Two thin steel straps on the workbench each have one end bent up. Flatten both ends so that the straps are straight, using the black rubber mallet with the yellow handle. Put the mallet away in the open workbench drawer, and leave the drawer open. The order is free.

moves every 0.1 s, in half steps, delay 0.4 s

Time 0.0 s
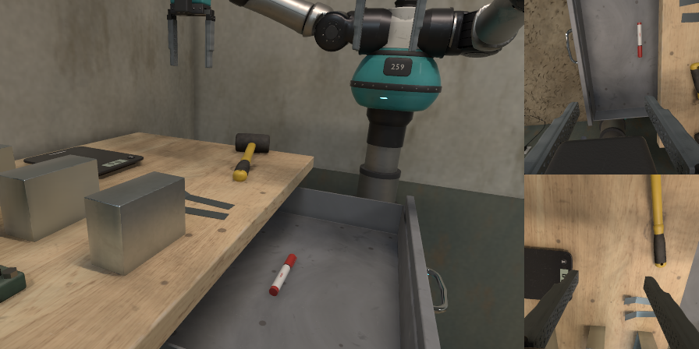C518 R459504459500600500594500466080e481448522 L551491408500600500406500535080e612460410

hold
R500504500 L500504500
R500516500e500516500 L500516500e500516500
R500532500e500532500 L500530500e500532500
R500544500e500542500 L500544500e500542500
R500550500e498546502 L500552500e502548498
R500548500e498544502 L500548500e502546498
R500538500e500538500 L500536500e500536500
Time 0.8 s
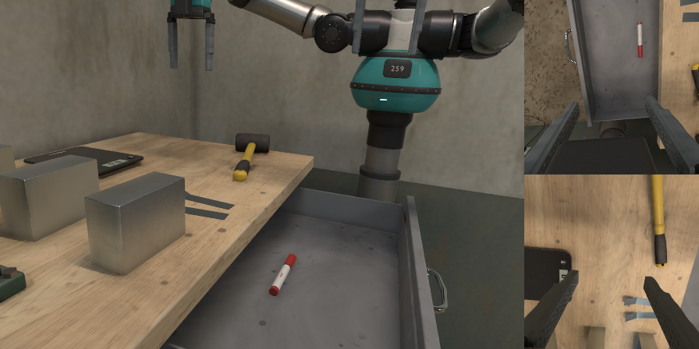C518 R459506459500600500594500466080e481449522 L551493408500600500406500535080e612461410

R500538500e500538500 L500538500e500538500
R500536500e500538500 L500538500e500538500
R500536500e500538500 L500536500e500536500
R500536500e500536500 L500536500e500536500
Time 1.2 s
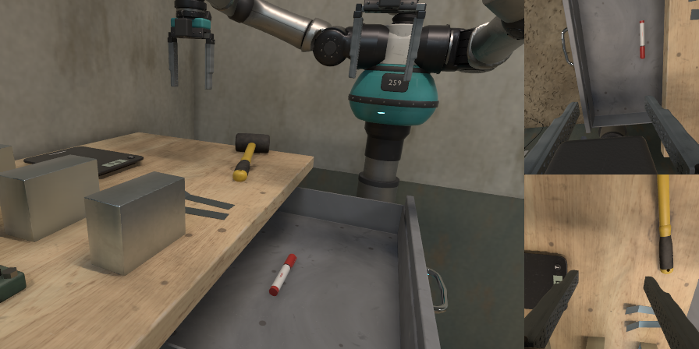C518 R459517459501600500594500466080e481459522 L551503408500600500406500535080e612471410

R500534500e500534500 L500536500e500536500
R500534500e500534500 L500534500e500534500
R500526500e502530498 L500526500e498530502
R500512500e502520498 L500512500e498518502
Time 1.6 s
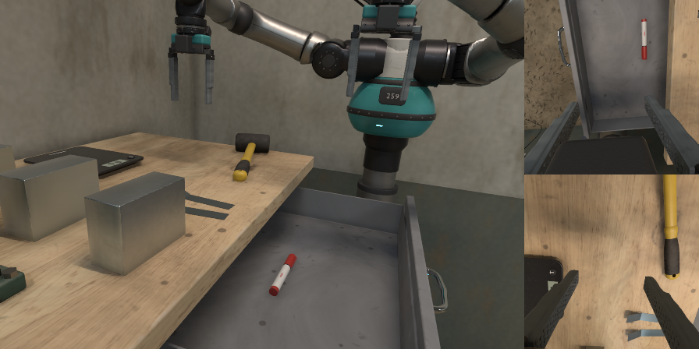C518 R459525459501600500594500466080e481467522 L551512408500600500406500535080e612479410

hold
R500500500
hold
hold
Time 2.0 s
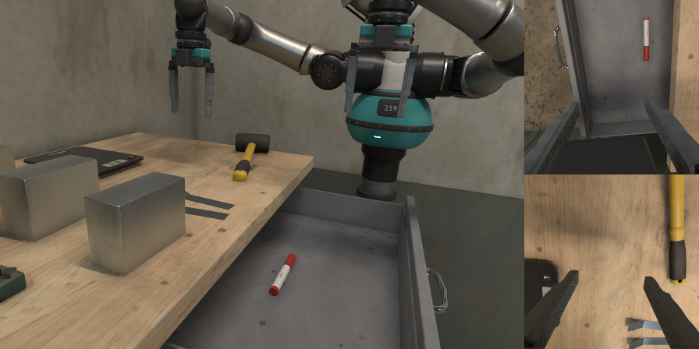C518 R459531459500600500594500466080e481475522 L551518408500600500406500535080e612487410

E500488
hold
hold
hold
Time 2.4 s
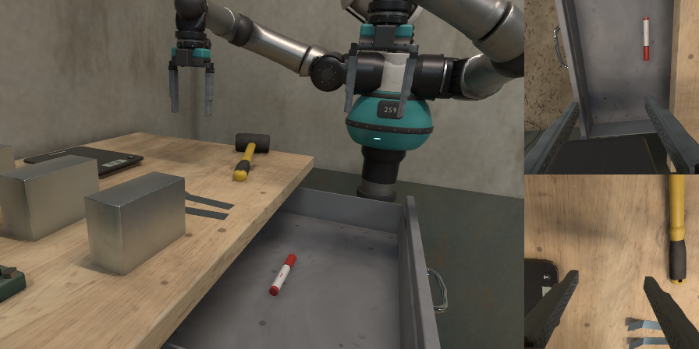C518 R459531459500600500594500466080e481476522 L551518408500600500406500535080e612487410

hold
hold
R514506506508498498470
R528512514518494496500
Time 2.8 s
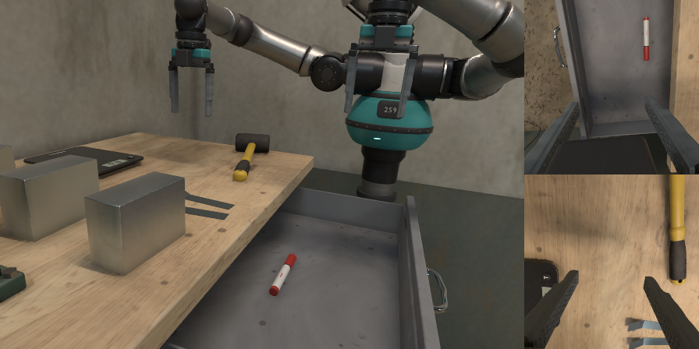C518 R459531459500600500594500466080e481476522 L551518408500600500406500535080e612487410

R540516521526490494500
R548520525530490495500
R550522527532490493500
R550520527532490493500
R550520527532488493500
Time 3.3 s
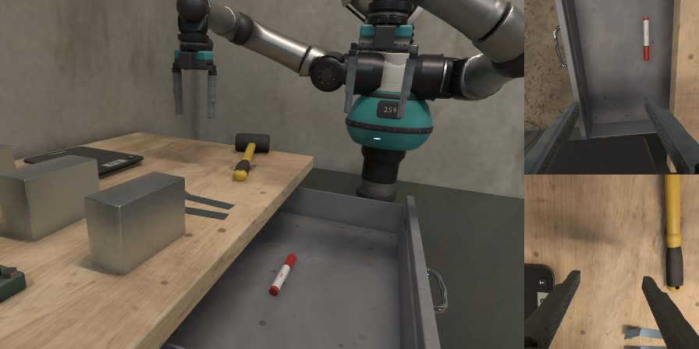C518 R462532460502600507595501468071e482474521 L551518408500600500406500535080e612487410

R552518527532488493500
R552518527532490493500
R550518527532490493500
R548520527532490493500
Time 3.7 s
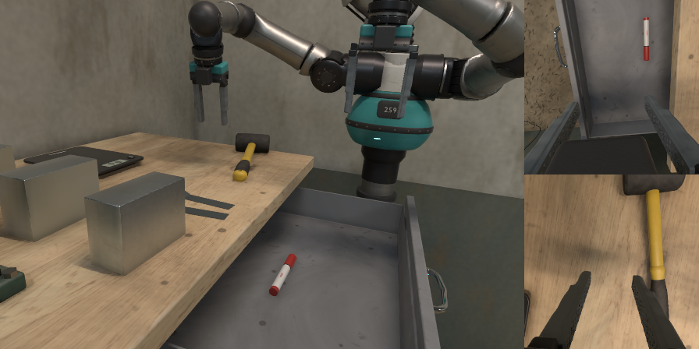C518 R472537466505595531597503476050e483469514 L551518408500600500406500535080e612487410

R548518525530490493500
R542514521526490492500
R532510517520492494500
R516506508
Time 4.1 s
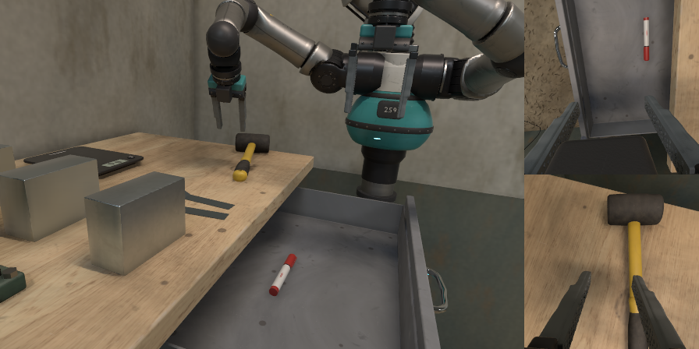C518 R483541473506584553599503485050e484466504 L551518408500600500406500535080e612487410

R504502502502500500500
hold
R500500500
R500502502
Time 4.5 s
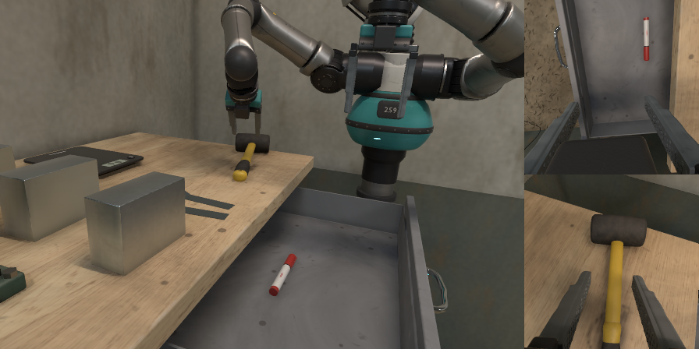C518 R492544477505571570600500493050e486466494 L551518408500600500406500535080e612487410

R500512514
R500524526
R499536540
R499542546
R499544548
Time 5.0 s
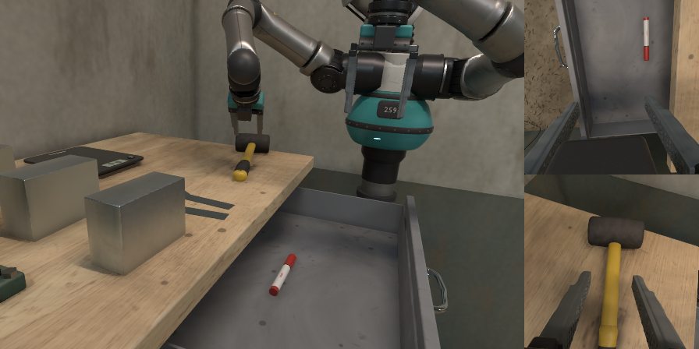C518 R493544478505571570600500493050e486466493 L551518408500600500406500535080e612487410

R499540542
R501534536
R501530530
R502524522
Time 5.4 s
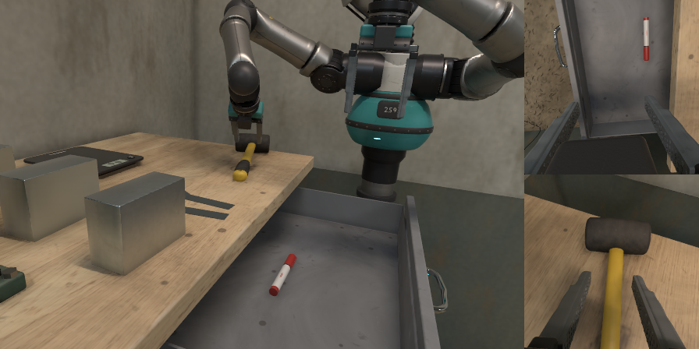C518 R493551486505571570600500493050e483470499 L551518408500600500406500535080e612487410

R502516516
R502508510
hold
hold
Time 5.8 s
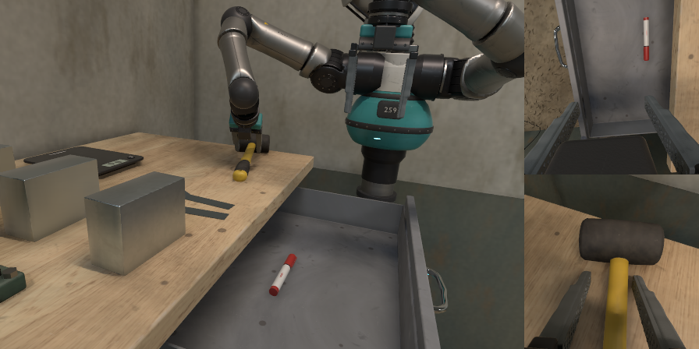C518 R493559494505571570600500493050e481474504 L551518408500600500406500535080e612487410

hold
R500500500500500500460
R500500500500500500460
R500500500500500500460
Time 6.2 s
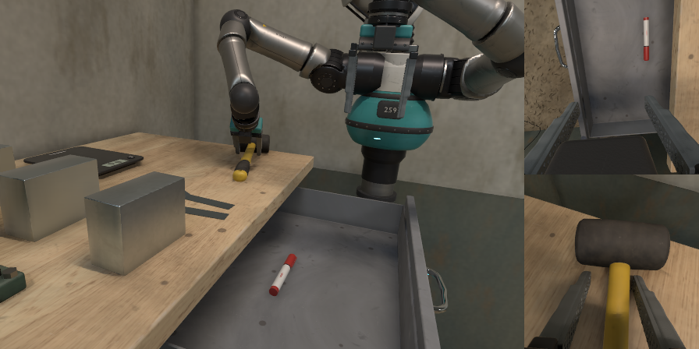C518 R493561497505571570600500493050e480475505 L551518408500600500406500535080e612487410

R500500500500500500462
hold
hold
hold
hold
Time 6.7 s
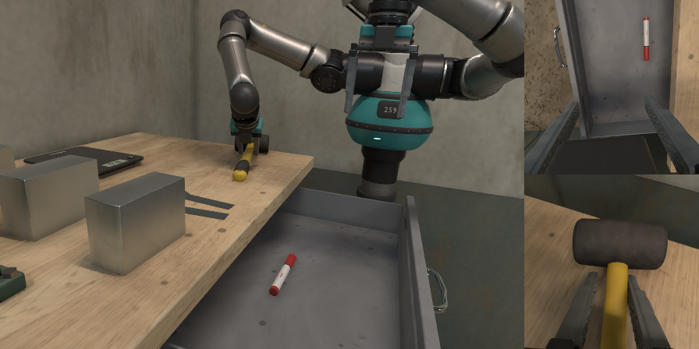C518 R493561497505571570600500493034e480475505 L551518408500600500406500535080e612487410

R498482500 L500500500500500500460
R498462498 L500500500500500500460
R494446490498496502500 L502500500500500500460
R488438478494490506500 L502500500500500500460
R481452462488482512500 L500500500500500500460
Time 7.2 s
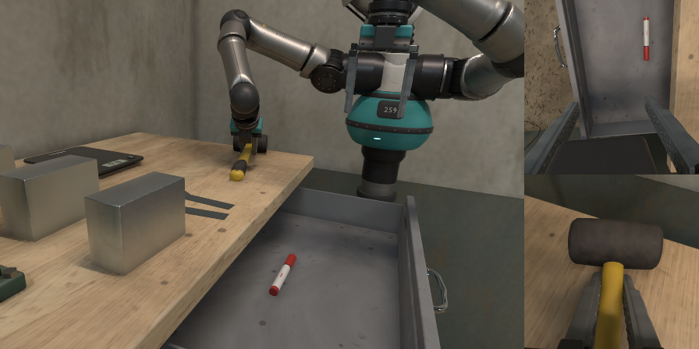C518 R493561497505571570600500493023e480475505 L551518408500600500406500535080e612487410

R475474450482476516500 L500500500500500500460
R471486443480474516500 L500500500500500500462
R471486441480474516500
R471484443482474516500 L500500500
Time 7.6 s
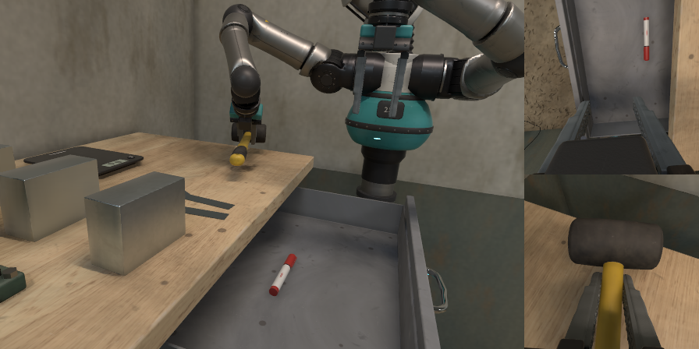C518 R492551494501573568600502496023e482470509 L551518408500600500406500535047e612487410

R471484443482474518500
R471484441480476518500
R473482442480474516500
R473482440480474516500
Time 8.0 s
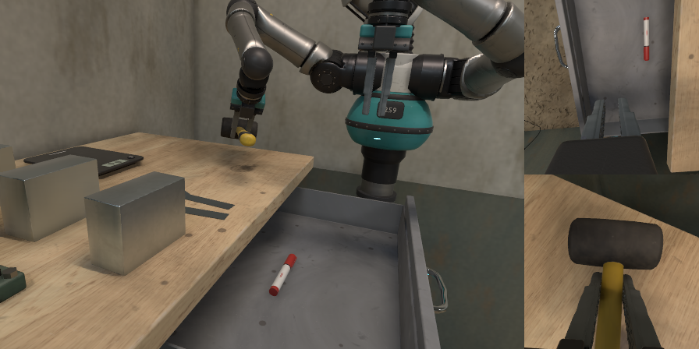C518 R486547482480581554598514514023e485465507 L551518408500600500406500535011e612487410

R473482442480474516500
R471480439480474518500
R473482442480476518500
R475482442480474516500
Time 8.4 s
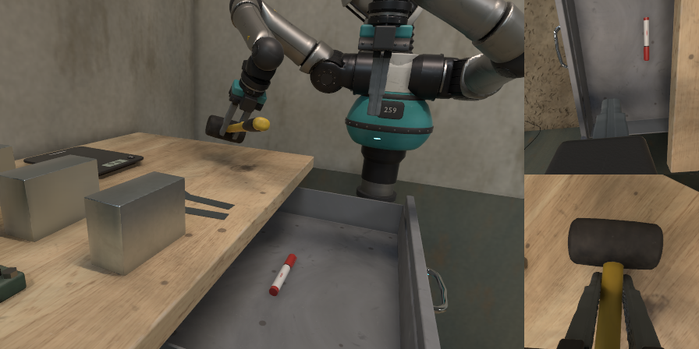C518 R479544469461585536591530530023e487462506 L551518408500600500406500535000e612487410

R475480440480474516500
R475480442480474516500
R475480442480474518500
R479480446480474518500
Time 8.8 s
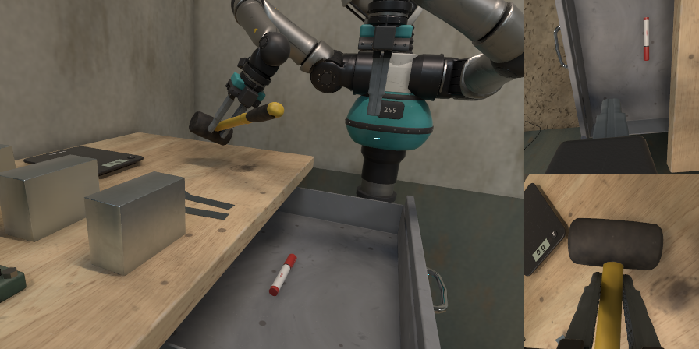C518 R473541456445583513579546540023e488461506 L551518408500600500406500535000e612487410

R483480450480474518500 L498500500
R485482456480474518500 L484506498496506504500e502496502
R487484462480476516500 L468514495492514510500e500490502
R491486468480476516500 L452522495488520514500e500484504
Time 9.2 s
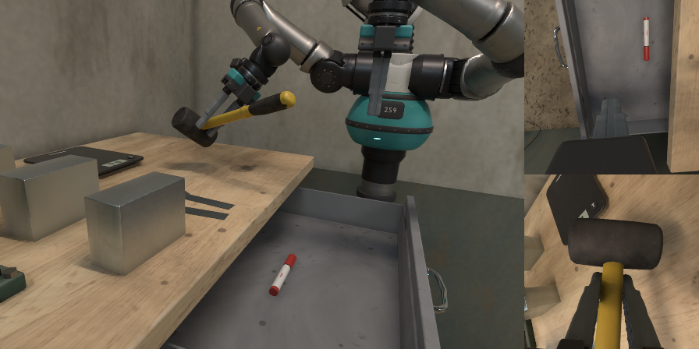C518 R468537443436576488564561547023e487462507 L551518408500600500406500535000e612487410

R495484470480474518500 L442526491486524516500e496494504
R494486472480474518500 L438528491486528518500e490510502
R494486472480474516500 L438528491486528518500e488516502
R496486474480474516500 L436528491484526520500e484520502
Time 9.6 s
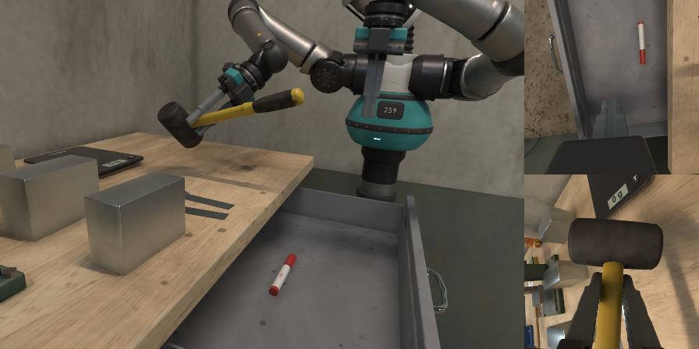C518 R464534433432564464546575547023e485466511 L547520407497600497408498540000e612486410

R496484476480474518500 L438526493484526520500e486526500
R496482474480474518500 L438526493484526518500e486536500
R496484472478476518500 L436526491484526518500
R496484474478476518500 L436526493486526518500
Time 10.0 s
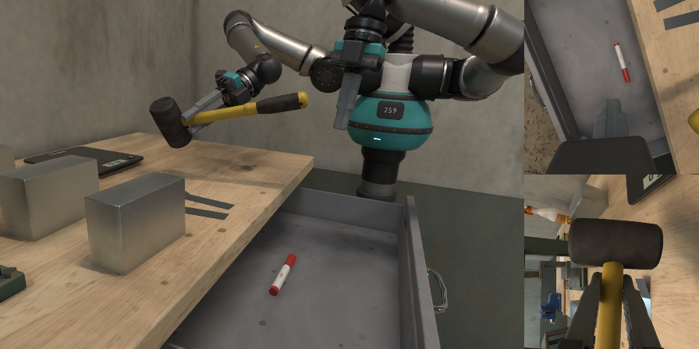C518 R463532426435548442527587541023e481475519 L534526405483598488419493558000e609487411

R498486476480474518500 L438528493486526518500
R500482476480474518500 L440526493484526520500
R500482476480474518500 L438526495484528520500
R500484478480476516500 L438526493486526518500
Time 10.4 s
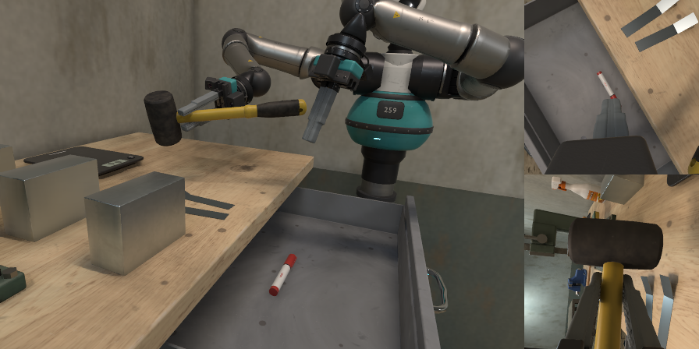C518 R462529421442532425511594532023e479486527 L522531404469593482431491571000e605493412

R500484478480476516500 L438526493486526518500
R502486482482478516500 L438524495484526518500
R502490486488484512500 L440524495484526518500
R502492494494492506500 L450520497488522516500
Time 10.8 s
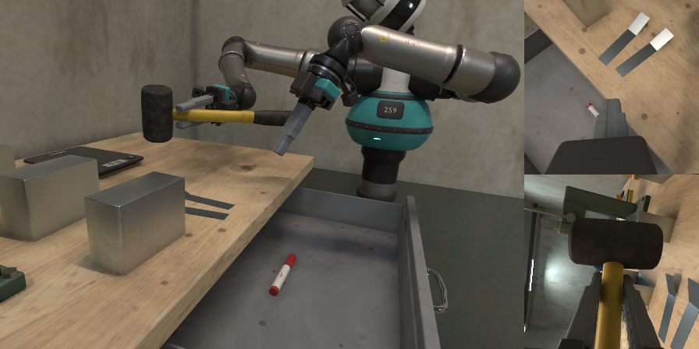C518 R462526415458510410492599515023e479491530 L506538402451585480451492587000e602500412

R500494498 L464516497490516512500
R500496500498500502500 L480508498494508508500
hold
hold
